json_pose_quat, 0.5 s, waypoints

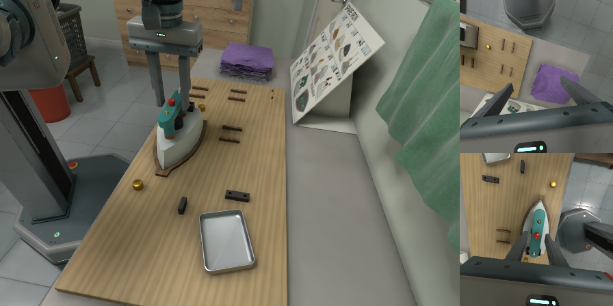R 425 -380 141, 0 1 -100, -90 43 0, 46. L 660 -14 263, 0 0 -100, 0 100 0, 128. Base. Camera 394 -882 448, 24 69 -68, 96 -28 6
{"right": {"position": [0.425, -0.380, 0.141], "rotation": [0.001, -0.536, 0.844, 0.002], "gripper": 0.046}, "left": {"position": [0.660, -0.014, 0.263], "rotation": [0.001, 0.000, -1.000, -0.001], "gripper": 0.128}, "base": [0.000, 0.000, 0.000]}

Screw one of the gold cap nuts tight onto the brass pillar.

{"right": {"position": [0.380, -0.438, 0.185], "rotation": [-0.002, -0.742, 0.670, -0.001], "gripper": 0.033}, "left": {"rotation": [0.002, 0.000, -1.000, -0.001]}}
